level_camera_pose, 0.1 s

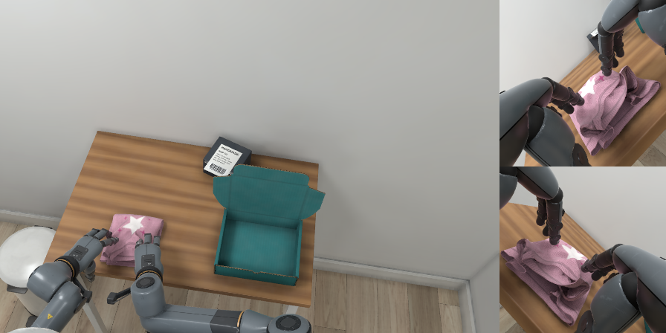R -189 1272 585, -4 96 29, -13 -29 95, 96, tips 17 -12 122, 29 106 124, 6 107 125, -18 107 121. L -310 1273 595, 11 96 26, -36 29 -89, 96, tips 17 13 122, 29 -106 123, 6 -107 125, -18 -107 121. Base. Camera 1323, 6 81 59, 100 -8 0
R453818396496596529487471595096t500500500i500500500m500500500r500500500 L422818399511596526464529411096t500500500i500500500m500500500r500500500 B500500500

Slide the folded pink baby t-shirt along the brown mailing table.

R453821395495594532487467594096 L422821398512595529465532412096
